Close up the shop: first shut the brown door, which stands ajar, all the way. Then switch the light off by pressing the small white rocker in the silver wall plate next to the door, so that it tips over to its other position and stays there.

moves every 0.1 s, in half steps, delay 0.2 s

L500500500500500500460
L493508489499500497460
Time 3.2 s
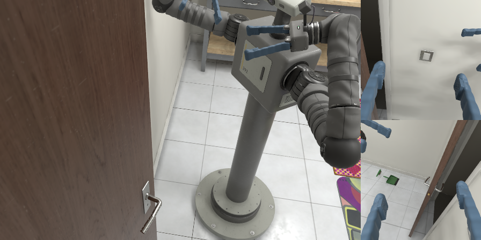C544 R517623504494536407408462491124e478658606 L549621460406529517517498598124e610657386

L482520468499498494460
L467538439498498492500
L453552414499496487500
L442562400500494486460
L438566392498494485460
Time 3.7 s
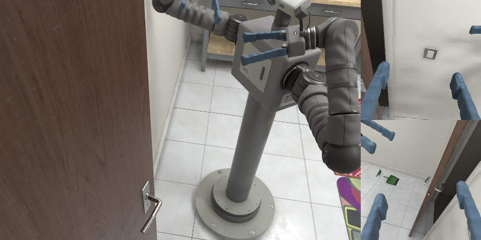C544 R517623505494536407408462492124e478658606 L544626452407534516517498599086e614665384

L435570393498494485460
L435570393496494483460e535550501
L434570395496494483460
L431570395496494483460
L431570395498492485473
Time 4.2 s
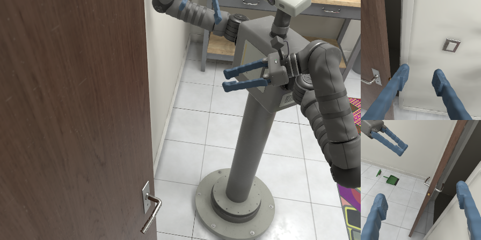C544 R517623504494536407408462492124e478658606 L532639432411544513514498599038e623676383

L427570398498492485500
L425572401496492483500
L421572403496494483500
L419572407496494483500
L414572411498494485500
